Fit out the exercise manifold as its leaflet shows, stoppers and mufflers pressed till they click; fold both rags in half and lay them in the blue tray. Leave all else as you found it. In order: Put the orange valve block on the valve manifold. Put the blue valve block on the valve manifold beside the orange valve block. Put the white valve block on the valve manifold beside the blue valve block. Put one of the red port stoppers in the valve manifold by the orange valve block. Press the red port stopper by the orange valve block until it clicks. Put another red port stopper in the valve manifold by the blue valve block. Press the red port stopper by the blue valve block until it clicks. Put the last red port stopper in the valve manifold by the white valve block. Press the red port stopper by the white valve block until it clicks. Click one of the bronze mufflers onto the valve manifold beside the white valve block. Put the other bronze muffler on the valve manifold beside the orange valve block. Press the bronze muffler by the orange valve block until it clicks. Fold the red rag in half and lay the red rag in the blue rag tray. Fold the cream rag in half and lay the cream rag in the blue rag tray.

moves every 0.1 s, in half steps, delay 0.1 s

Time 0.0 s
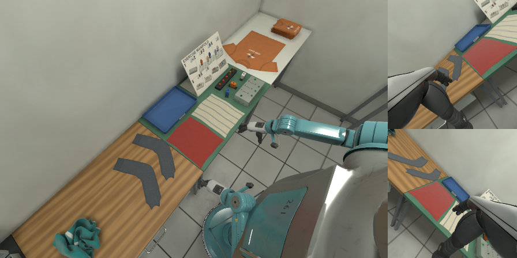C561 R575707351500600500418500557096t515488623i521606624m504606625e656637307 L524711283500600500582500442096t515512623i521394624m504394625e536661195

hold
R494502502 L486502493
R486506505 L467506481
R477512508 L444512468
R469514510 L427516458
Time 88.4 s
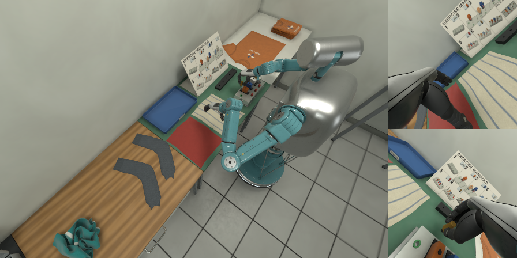C561 R586732467493600505422491562010t515534624i524558625m506558625e656719495 L533727399500600500578500438096t515512623i521394624m504394625e547708317

R506558470t502515495m500494497e513520485
R503542490i499492497
R500522500
R500508500500500500500t501513496
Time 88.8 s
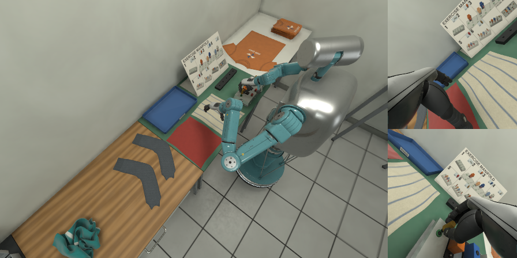C561 R588743459494600505422492562009t515534624i524558625m507558625e657724491 L533727399500600500578500438096t515512623i521394624m504394625e547708317

hold
hold
Ri498494498m499494498
hold
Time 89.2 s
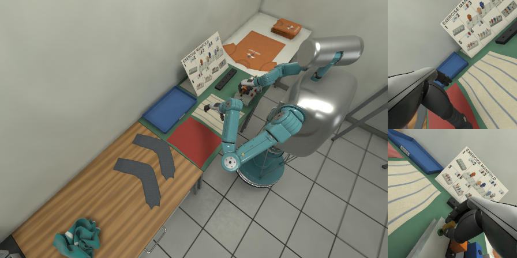C561 R588744459494600505422492562009t515534624i524557625m507558625e658724491 L533727399500600500578500438096t515512623i521394624m504394625e547708317

hold
R500508502
R502516502t502512496m500495498
R502518502
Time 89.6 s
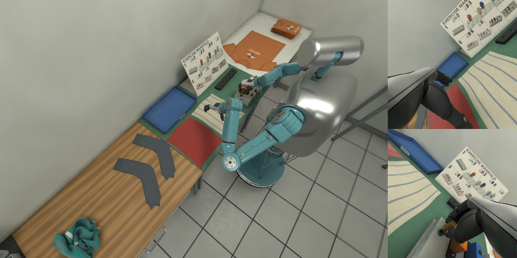C561 R588744459493600505422492562009t515534624i524558625m506558625e658724491 L533727399500600500578500438096t515512623i521394624m504394625e547708317

R502516500
hold
hold
hold
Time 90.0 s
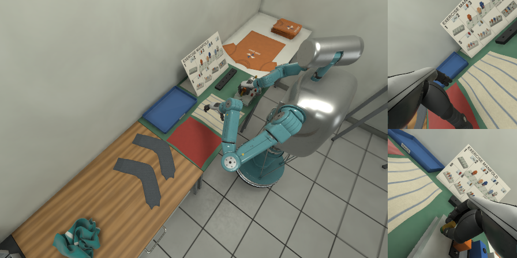C561 R589747459494600505422492562009t515534624i524558625m506558625e660725491 L533727399500600500578500438096t515512623i521394624m504394625e547708317

R500512502t501511497i499494498
R500522500
R500526500
R500528500m500496498
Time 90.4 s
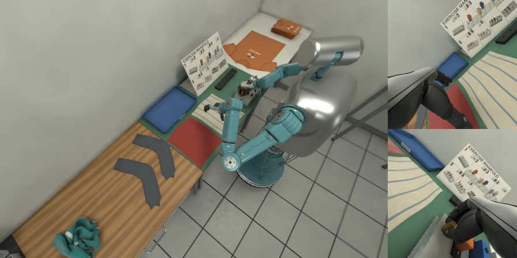C561 R589749459493600505422492562009t515534624i524558625m506558625e661726490 L533727399500600500578500438096t515512623i521394624m504394625e547708317

R500526500
hold
R500504500t502513496
R500496500t502514496m500495498
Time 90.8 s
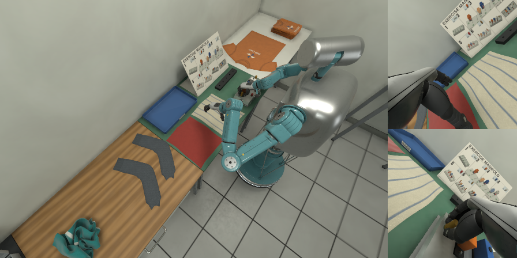C561 R588751459493600505422491562010t515533624i524558625m506558624e662726490 L533727399500600500578500438096t515512623i521394624m504394625e547708317

R500488500i498493498
R500484500m499494498
R500488500
Rt501512496i499493498
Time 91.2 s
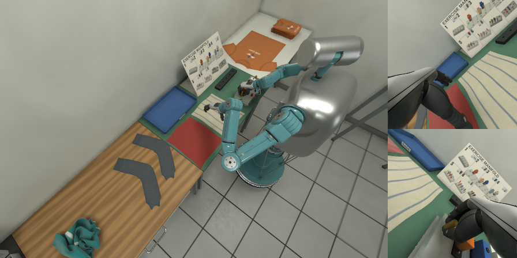C561 R589749459494600505422492562010t515534624i524558625m506559625e661726490 L533727399500600500578500438096t515512623i521394624m504394625e547708317

Rt501511497m500495498
Rt501510497i499494498
Rt501507498i499496499m500497499
R500502500t500503499i499499499m500499499
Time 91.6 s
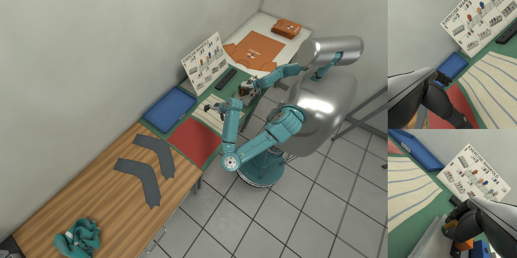C561 R589749459494600505422492562010t515534624i524558626m506559625e661726490 L533727399500600500578500438096t515512623i521394624m504394625e547708317

R500504500t500499500i500501500m500501500
R500504500i500501500m500501500
Rt500499500i500502500m500502500
Rt500498500i500503500m500503500
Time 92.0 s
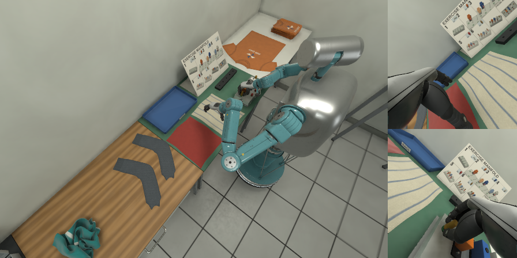C561 R589749459494600505422492562013t515532624i524560626m506560625e661726490 L533727399500600500578500438096t515512623i521394624m504394625e547708317

R500496500t500495500i500507500m500506500
R500482500e490492505
R498470500t500497500e483488507
R498466500i500501500
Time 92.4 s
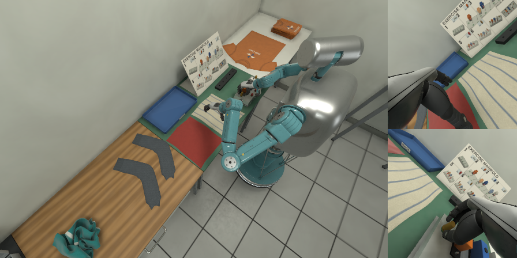C561 R589748459494600505422492562022t515528624i524565626m506565625e660725490 L533727399500600500578500438096t515512623i521394624m504394625e547708317

R500470500
R500482500m501500500
R500494500
hold
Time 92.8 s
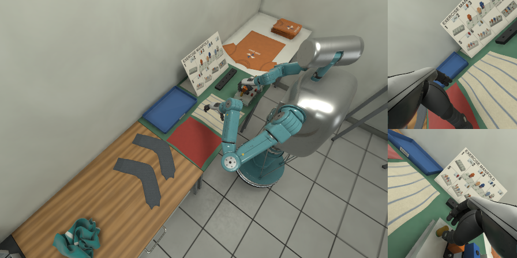C561 R588742459493600505422492562025t515527624i524567626m506566625e657724491 L533727399500600500578500438096t515512623i521394624m504394625e547708317

hold
R500500500t500505500i499493500m500495500
hold
Rt500505500i500493500m500495500
Rt500505500i500494499m500495500
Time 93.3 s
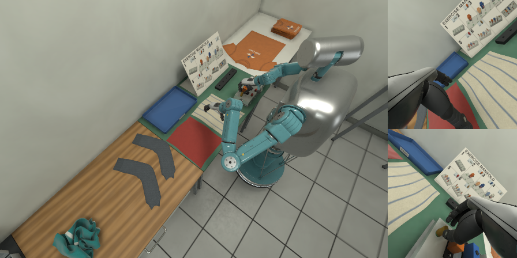C561 R588742459494600505422492562016t515531624i524561626m507562625e657724491 L533727399500600500578500438096t515512623i521394624m504394625e547708317

Rt500504500m500495500
Rt500504500
Rt500503499i500498500m500498499
Rt501510497i499495499m499496498
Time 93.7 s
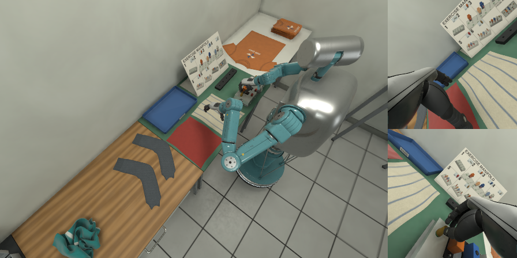C561 R588742459494600505422492562006t515536624i524556625m507557625e657724491 L533727399500600500578500438096t515512623i521394624m504394625e547708317

Rt500502500i499500500m500499500
R500502500t501506498i499498499m500497499
R500504500t501509497i499496498m500495498
R502506500t500497501i501502501m500501501
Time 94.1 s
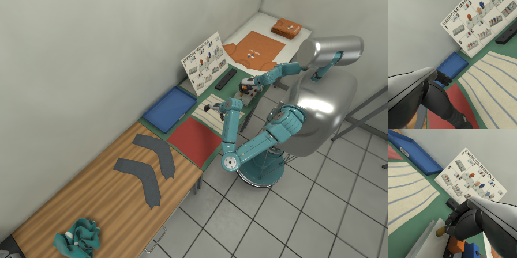C561 R588742459493600505422492562000t516541623i523554624m506554624e657724491 L533727399500600500578500438096t515512623i521394624m504394625e547708317

R502508500t499495502
R500514500t499494502
R500522500t499494502
R502528502t499493502
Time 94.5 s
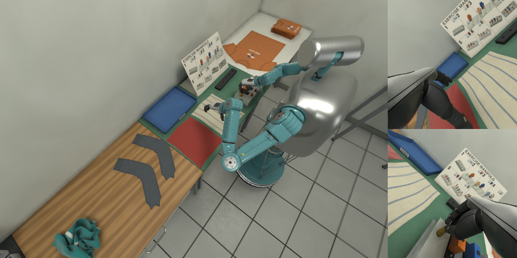C561 R588742459493600505422491562000t516542623i524556626m506556625e658724491 L533727399500600500578500438096t515512623i521394624m504394625e547708317

R502530502t500492503
Rt500490503
Rt500489504
Rt500487504
Rt500486504
Rt500493502i500503500m500501500
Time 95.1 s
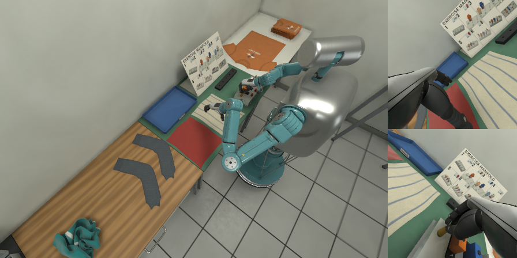C561 R588742459492600505422491562000t515543623i524556626m506556625e658724491 L533727399500600500578500438096t515512623i521394624m504394625e547708317

Rt500483504i501515503m500508502
Rt500465505i500532503m500525504
Rt500454503i500542499m499537502
Rt500447501i497535496m498537499
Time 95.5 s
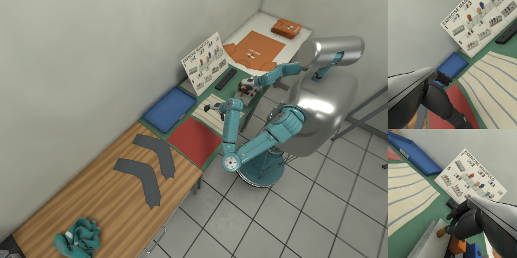C561 R588742459491600505423490563020t515540624i525578629m507571629e658724491 L533727399500600500578500438096t515512623i521394624m504394625e547708317

R508536497t501449498i497520495
Rt501448497m498516497
Rt501483496m499508498
Rt500496499
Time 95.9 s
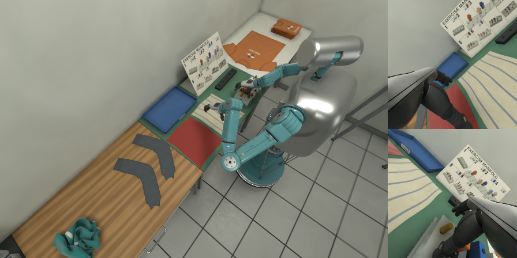C561 R589747459494600505422492562096t516488623i521602625m504603626e659725490 L533727399500600500578500438096t515512623i521394624m504394625e547708317

R500486500t499510502i500497500m500495499 L504504502500504500500t500495501i500505501m500506500
R500462500t499513502i500491500m500489500 L513508509498510502500t500489501i500511501m500511500
R492442493500498498500t500511501m500488500e456476505 L523510514498514502500t500489501i500512501m500512500
R480434478500492496500t500511500i500495499m500488500e424436524 L527514516498518504500t500488500i500512500m500512500
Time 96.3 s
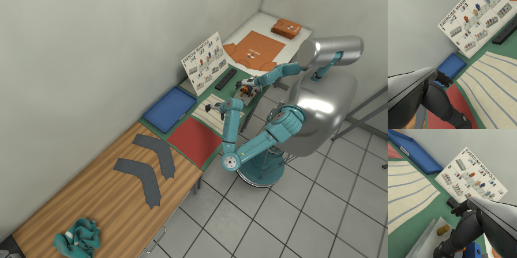C561 R588741459494600505422492562085t515497625i521594627m504598625e658724491 L535728400499600499575500434087t515505624i521403626m504402625e547708317

R467442463500488494500t500511500i500494499m500488500e407398535 L529516516498520504500t500488500i500511500m500512500
R454466448501482490500t500512500i500490500m500488500e408398519 L529516516496520502500t500488500i500511500m500512500
R450490442499478488500t500505500i500490500m500495500e420420496 L525512514498518502500t500497500i500501500m500501500
R459500453499482490500t500503500i500497500m500495500e443444490 L517508511498514502500t500485499i500509499m500504499
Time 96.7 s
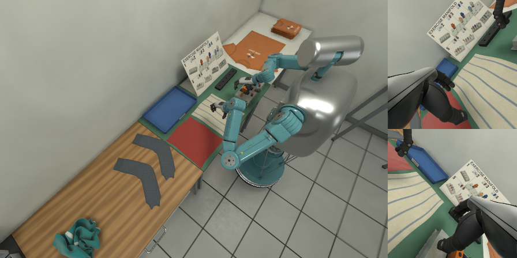C561 R581732450499600505416496553060t515509625i521585626m504584625e640707495 L541731404497600497565500424060t515491624i521416626m504416625e548710320

R472500470498490494500t500503500i500496500m500497500e465462491 L512506507t500498500i500503500m500503500
R487500485 L506502504500504500500t500497500i500504500m500505500
R496500496500498500500t500500499i500499500m500499500 Lt500494500i500505500
Rt500508499i500495499m500496499 Lt500501500i500501500m500502500
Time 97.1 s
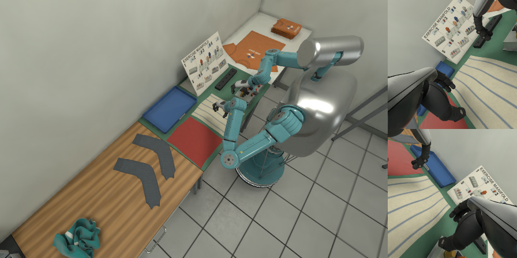C561 R576732445502600505412500548053t515512625i521580626m504580625e631699493 L543732405496600497561500421051t515486624i521420625m504419625e548711321

Rt500501500i500499500m500499500 Lt500501500i500499500
B500501500
Ri500502500 B502507500
R500500500t500499500m500501500 B504518500
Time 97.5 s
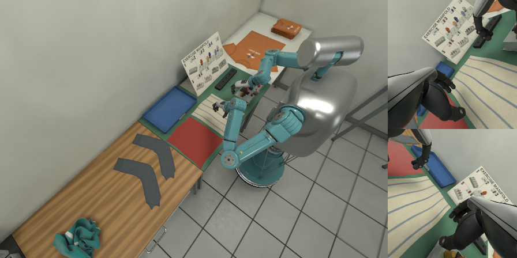C561 R576732444502600505412499548050t515514624i521579626m504579625e631699493 L543731405496600497561500421050t515485624i521420625m504420625e548711321

B506530500
B508540500
B509548499
B510554499
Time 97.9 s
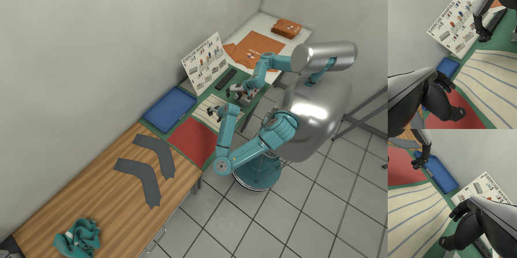C561 R564732435502600505412499547051t515514624i521580625m504580625e622699485 L531731395496600497561500421050t515486624i521420625m504420625e538711313

B512559499
B513562499
B512562500
B512560500
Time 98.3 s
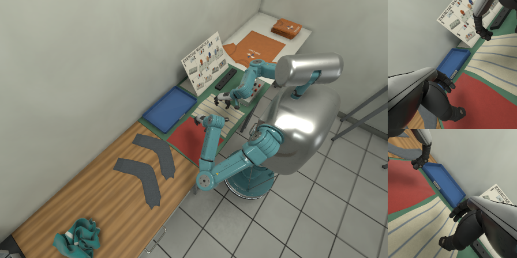C561 R543732417502600505412500548051t515514624i521580625m504580625e602699468 L510732378496600497561500421050t515486624i521420625m504420625e518711296

B511556499
B510551499
B508543500
B507534500
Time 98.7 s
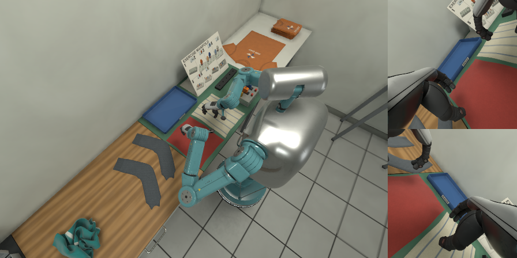C561 R524732401502600505412500548051t515514624i521580625m504580625e582699451 L491732362496600497561500421050t515486624i521420625m504420625e498711279

B505524500
B503513500
hold
hold
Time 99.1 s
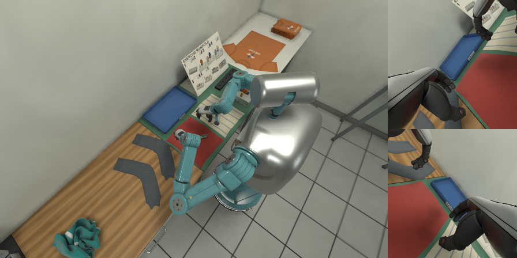C561 R517732395502600505412500548051t515514624i521580625m504580625e573699444 L484732356496600497561500421050t515486624i521420625m504420625e489711271

B500500500
hold
hold
hold
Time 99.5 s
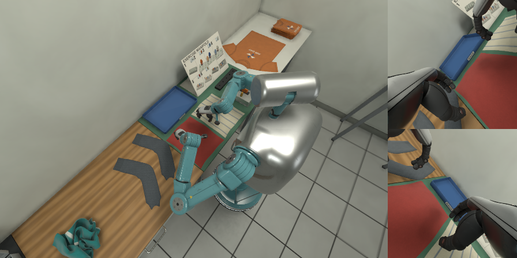C561 R517732395502600505412500548051t515514624i521580625m504580625e573699444 L484732356496600497561500421050t515486624i521420625m504420625e489711271

hold
R500520500 L502520500
R500544498 L502544500
R502566498 L504568500
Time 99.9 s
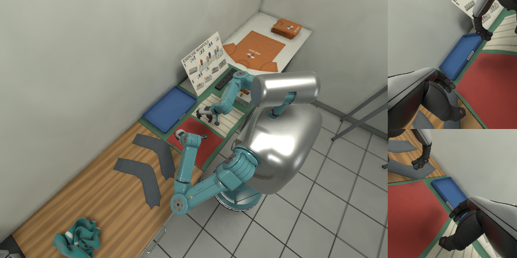C561 R517735395502600505412500548051t515514624i521580625m504580625e574699444 L484734356496600497561500421050t515486624i521420625m504420625e489712271

R502578498500498500500 L506580498500498500500
R502580498 L506580498
R502574498498498500500e518526497 L504572500
R502564500e514520497 L504564500
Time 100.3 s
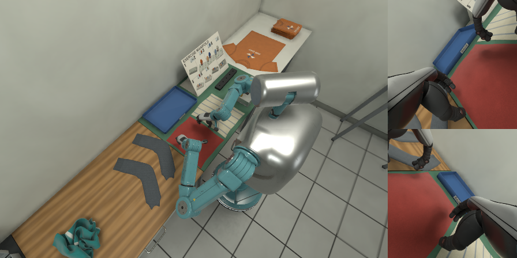C561 R518751395503600505412500547051t515514624i521580625m504580625e578707442 L485751356496600497561500421050t515486624i521420625m504420625e495716267

R502554500e512518495 L502554500
R500538500 L500538500
R500526500 L500526500
R500516500 L500518500
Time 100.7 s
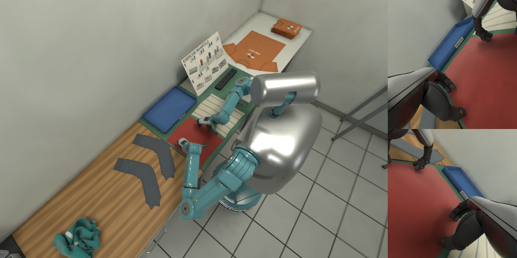C561 R518761395503600505412500547051t515514624i521580625m504580625e580711442 L485761356496600497561500421050t515486624i521420625m504420625e499719265

R500512500 L500514500
R500508500
hold
hold
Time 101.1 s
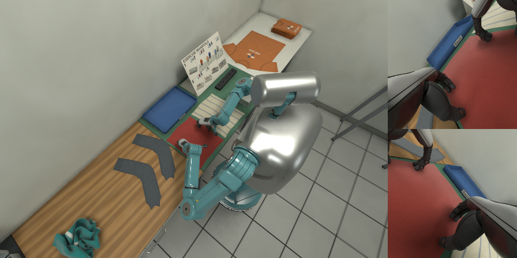C561 R518763395502600505412500547052t515513624i521580625m504580625e581712441 L485763356496600497561500421051t515486624i521420625m504420625e500720265

Rt500506500i500495500m500494500 Lt500494500i500505500m500505500
Rt500512500i500489500m500489500 Lt500489500i500511500m500511500
R502506500i500488500m500488500 L500506500t500488500i500512500m500512500
R502506500t500512500i500488500m500489500 L500506498t500488500i500512500m500512500
Rt501501500i500499500m500495500 Lt501490500i500499500m500505500
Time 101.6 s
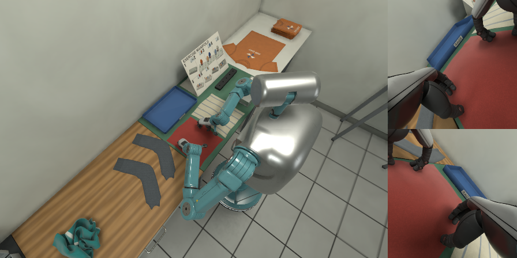C561 R518762395502600504412500547037t514520625i521574626m504569625e581712441 L485762356495600498561501421035t514478625i521426626m504431625e500720265

Rt501501500i500497500m500499500 Lt501496500i500497499m500504500
Rt502517496i500485497m500495498 Li500500499m500501500
Rt504533489i499475493m500489496 Lt502485495i500516497m500506498
Rt505542481i499468488m500485494 Lt503470489i499526494m500511496
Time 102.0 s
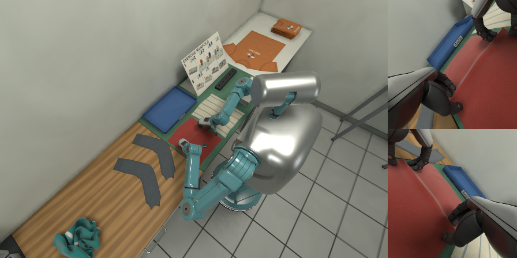C561 R518762395502600505412499547022t515529623i521568626m504563624e581712441 L485762356496600497561501421029t515473625i521426625m504434626e500720265

Rt504529486i499476490m500488496 Lt505459480i499530489m500515493
Rt502517492i499486494 Lt503473486i499519492m500511495
Rt501512495i498489496m501494498 Lt502483492i500513496m500508498
Rt499507498i497492498m501496499 Lt502488495i501510497m501505499
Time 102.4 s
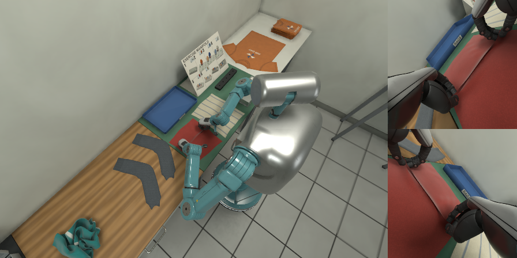C561 R518763395502600504412500547000t517543620i522557623m504556623e581712441 L486763356496600497561500421000t516456620i519441622m504441623e500720265

Rt499502500i499494499m501498500 Lt501492497i501508498m501505499
Rt499499502i499496500 L500502500t500496499i500505499m501504499
Rt499497502i500497500m500498500 Lt500500501i500503500m500503500
Rt499497502i500499500 Lt499502501i500501500m500502500
Rt499497501m500499501 Lt499503502i500500501
Rt499497501 Lt499504502i500499501m500501500
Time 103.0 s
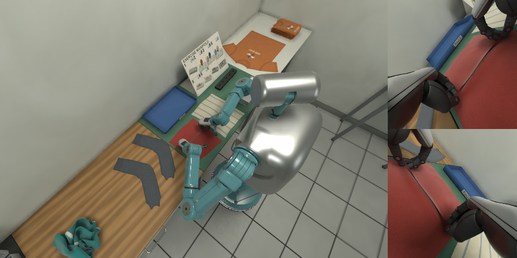C561 R518763395502600504412500547001t516539623i521556624m504554624e581712441 L485763356496600497561500421002t516459622i521442624m504442624e500720265

Rt500499500i500499500 Lt499501501i500501500m500502500
R502500500t500503499i500496499m500498499 L500502498t500496499i500503499m500503500
Rt500505499 L500500498t500494498m500503499
R500500500 Li500504499
Ri499497499 Lm500502499
Ri499496499m500497499
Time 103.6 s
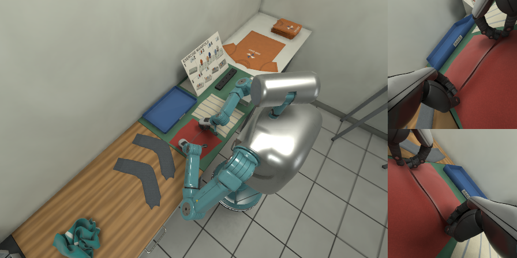C561 R518763395503600504412500547000t516540623i521555624m505554624e581712441 L485763356496600497561500421001t515460623i521443624m504444624e500720265

hold
R500498502t500505498 L500498500
R500494502 L500494500
R500490500i500495498m500497499 L500490500
R500488500 L500488500
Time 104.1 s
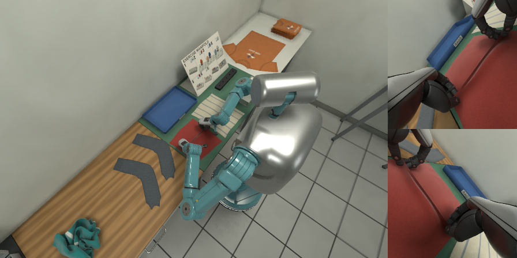C561 R518762395503600504412500547000t516539623i521555624m504554624e581712441 L486762356496600497561500421001t515460623i521443624m504444624e500720265

R500484500 L500484500
R500474500i500496499 L498474500
R502464502 L498464500
R502456502 L498456498
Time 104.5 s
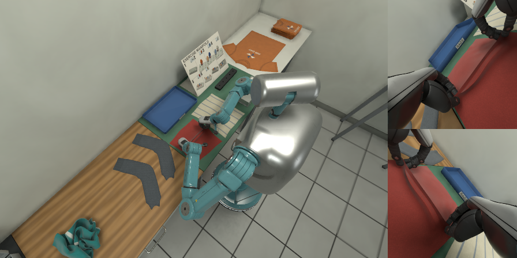C561 R518757395502600504412500547000t516539623i521554624m504553625e580710442 L485757356496600497561500421001t515460623i521443624m504444624e499719265

R500456502e487478507 L498456498
R500462500 L498462498
R502472502 L498472500
R502486500 L500486500
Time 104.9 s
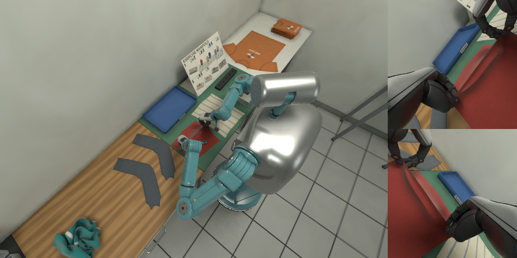C561 R518749395502600504412500547000t516539623i521554625m504553625e578707443 L485749356496600497561500421001t516460623i521443624m504444624e496717266

L500496500
Rm500497499
hold
hold
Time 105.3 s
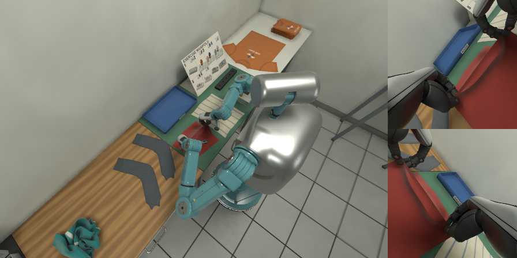C561 R518748395503600504412500547000t516539623i521554625m504553625e578706443 L485748356496600497561500421001t516460623i521443624m504444624e495716267

hold
hold
hold
hold
hold
R500500502
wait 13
R500476506502500502500 L498476506502500500500
R499450514502500504500 L497450514504500502500
